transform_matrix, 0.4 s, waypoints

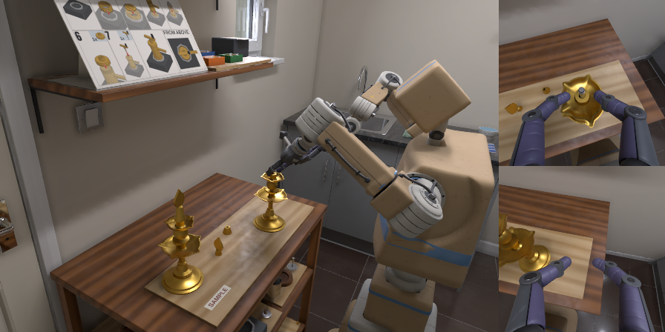R 469 -201 1028, 70 13 -71, 18 -98 0, 33, tips 0 -25 146, 0 24 146. L 499 3 1039, 61 -15 -78, -25 -97 -1, 36, tips 0 27 146, 0 -26 146. Base. Camera 26 1028 1550, 45 -80 -40, -86 -51 4
right matrix: 0.696 0.178 0.695 0.469 0.126 -0.984 0.126 -0.201 0.706 0.000 -0.708 1.028; gripper: 0.033; thumb: 0.000 -0.025 0.146; index: 0.000 0.024 0.146
left matrix: 0.755 -0.245 0.609 0.499 -0.197 -0.969 -0.146 0.003 0.626 -0.010 -0.780 1.039; gripper: 0.036; thumb: 0.000 0.027 0.146; index: 0.000 -0.026 0.146
base: 0.000 0.000 0.000

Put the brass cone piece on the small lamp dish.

right matrix: 0.696 0.178 0.696 0.468 0.127 -0.984 0.125 -0.201 0.707 0.001 -0.707 1.028; thumb: 0.000 -0.025 0.145; index: 0.000 0.025 0.146
left matrix: 0.741 -0.233 0.630 0.483 -0.184 -0.973 -0.143 0.046 0.646 -0.010 -0.764 1.079; gripper: 0.041; thumb: 0.000 0.029 0.146; index: 0.000 -0.028 0.146
